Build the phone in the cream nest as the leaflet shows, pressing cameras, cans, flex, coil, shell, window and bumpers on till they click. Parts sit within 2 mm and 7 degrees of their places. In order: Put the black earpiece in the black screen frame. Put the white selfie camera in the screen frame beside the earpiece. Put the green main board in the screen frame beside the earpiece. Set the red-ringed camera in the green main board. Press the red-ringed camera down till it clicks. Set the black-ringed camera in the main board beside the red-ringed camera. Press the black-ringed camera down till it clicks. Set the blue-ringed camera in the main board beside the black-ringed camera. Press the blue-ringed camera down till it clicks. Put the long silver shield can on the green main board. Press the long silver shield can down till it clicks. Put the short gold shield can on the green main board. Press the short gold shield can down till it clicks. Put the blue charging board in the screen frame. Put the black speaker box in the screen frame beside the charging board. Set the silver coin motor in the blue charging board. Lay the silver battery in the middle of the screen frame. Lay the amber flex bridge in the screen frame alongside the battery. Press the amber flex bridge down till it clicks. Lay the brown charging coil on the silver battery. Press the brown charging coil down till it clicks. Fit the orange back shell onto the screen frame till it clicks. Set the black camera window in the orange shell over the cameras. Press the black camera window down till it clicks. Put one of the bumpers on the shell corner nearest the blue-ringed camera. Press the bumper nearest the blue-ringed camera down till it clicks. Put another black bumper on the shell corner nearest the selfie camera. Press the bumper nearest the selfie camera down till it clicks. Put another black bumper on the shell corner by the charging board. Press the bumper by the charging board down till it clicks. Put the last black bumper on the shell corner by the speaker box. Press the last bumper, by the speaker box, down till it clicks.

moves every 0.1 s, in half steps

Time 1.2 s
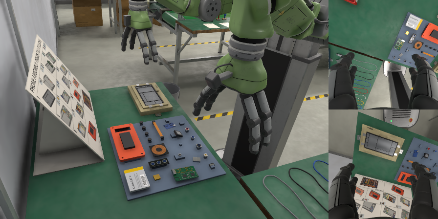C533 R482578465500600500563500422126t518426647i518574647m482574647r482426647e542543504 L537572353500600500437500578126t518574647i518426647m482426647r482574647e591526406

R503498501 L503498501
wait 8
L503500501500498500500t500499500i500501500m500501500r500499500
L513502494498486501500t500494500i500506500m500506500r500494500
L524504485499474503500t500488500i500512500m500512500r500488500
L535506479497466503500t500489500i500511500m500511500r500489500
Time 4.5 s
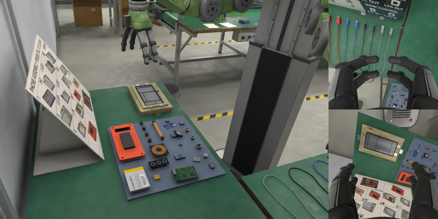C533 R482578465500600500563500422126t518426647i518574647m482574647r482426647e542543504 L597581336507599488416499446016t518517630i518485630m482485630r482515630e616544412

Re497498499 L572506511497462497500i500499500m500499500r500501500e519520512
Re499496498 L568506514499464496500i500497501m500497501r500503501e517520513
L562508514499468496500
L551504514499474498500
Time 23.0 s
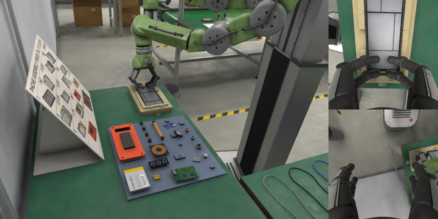C533 R488578544500600500511500401126t518426647i518574647m482574647r482426647e561543544 L486626489506598483406500466014t518515630i518485631m482485631r482515630e552562467

L501492497i500499500
L501484497
L502482499
L502484499
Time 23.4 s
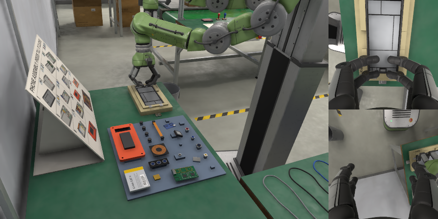C533 R488578544500600500511500401126t518426647i518574647m482574647r482426647e561543544 L486624489506598483406500466015t518516630i518485631m482485631r482515630e552562467

L502488499
hold
hold
hold
L504490488503500501500t500499499i500502499m500502499r500499499
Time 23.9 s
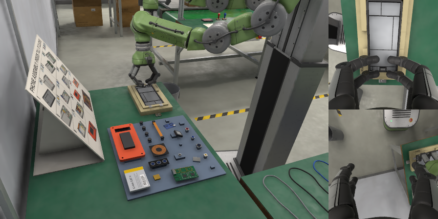C533 R488578544500600500511500401126t518426647i518574647m482574647r482426647e561543544 L486623489506598483406500466015t518516630i518485631m482485631r482515630e552562467

L506480475t500496499i500505498m500505498r500495498
L506478451505500502500t500499500i500501500m500501500r500499500
L510482431507500502500t500497499i500504498m500504498r500496498
L515488408509500501500t500500501i500501500m500501500r500500501
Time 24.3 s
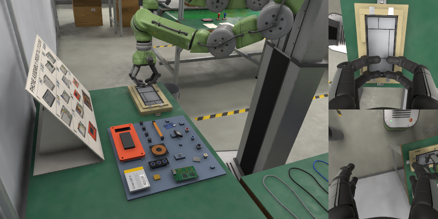C533 R488578544500600500511500401126t518426647i518574647m482574647r482426647e561543544 L487619480505599487406500466010t518513630i518487629m482488629r482512629e556564462

L516490393510500503500t500498499i500504499m500504499r500496499
L522494386508500504500t500501501i500498502m500498502r500502502
L526496387507500502500
L533498389507500502500
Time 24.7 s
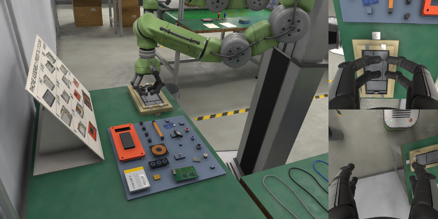C533 R488578544500600500511500401126t518426647i518574647m482574647r482426647e561543544 L490618461502600493406500466008t518512630i518489630m482489630r482511630e565567451

L538500391507500502500
L544502394505500502500
L548504394505500502500
L556506398507500502500
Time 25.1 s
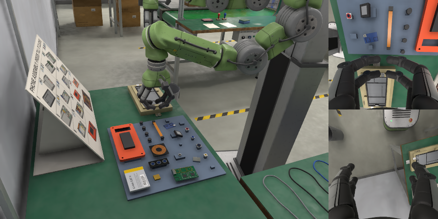C533 R488578544500600500511500401126t518426647i518574647m482574647r482426647e561543544 L498618439500600498406500466010t518513630i518487631m482487631r482513631e575570444

L561506401507500502500
L565506406504500501500
L570506408504500501500
L573508413505500502500
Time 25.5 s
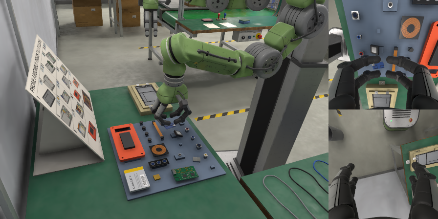C533 R488578544500600500511500401126t518426647i518574647m482574647r482426647e561543544 L513619416498600505406500466010t518513630i518487631m482487631r482513631e585571441

L577510416505500502500
L577514424504500501500
L574514432506500500500
L563516444504500501500
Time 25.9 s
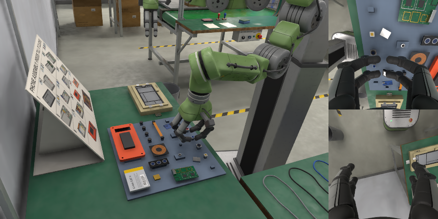C533 R488578544500600500511500401126t518426647i518574647m482574647r482426647e561543544 L528622400496599510406500466010t518513631i518487631m482487631r482513631e591571441

L553518456503500501500
L537520472502500499500
L522516484
L510508492
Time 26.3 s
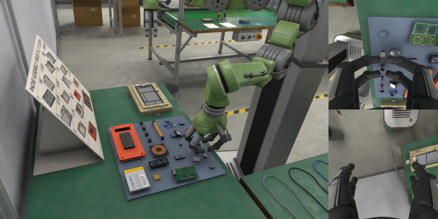C533 R488578544500600500511500401126t518426647i518574647m482574647r482426647e560543544 L536626394496599512406500466010t518513630i518487631m482487631r482513631e593571441

L504504499
hold
hold
hold
hold
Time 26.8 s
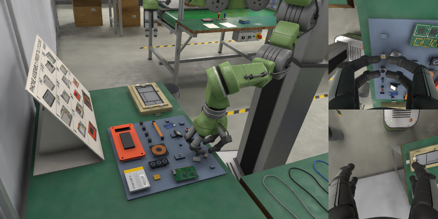C533 R488578544500600500511500401126t518426647i518574647m482574647r482426647e560543544 L537626393496599511406500466010t518513631i518487631m482487631r482513631e593572441

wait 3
L503504503
L503510503
L501510502500498500500
L500508500
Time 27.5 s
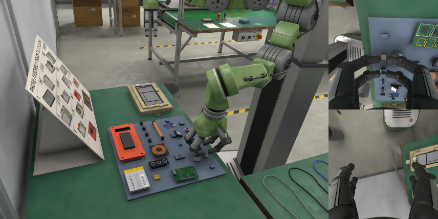C533 R488578544500600500511500401126t518426647i518574647m482574647r482426647e560543544 L537628394496599512406500466010t518513631i518487631m482487631r482513631e593572441

L502506499
hold
hold
hold
Lt500495500i500505500m500505500r500495500
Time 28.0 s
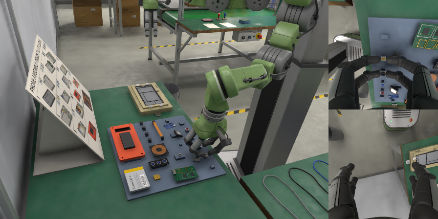C533 R488578544500600500511500401126t518426647i518574647m482574647r482426647e560543544 L537629394496599511406500465010t518513631i518487631m482487631r482513631e593572441

hold
Lt500495500i500505500m500505500r500495500
Lt500501500i500501500m500505500r500495500
Lt500500499i500503498m500501499r500499499
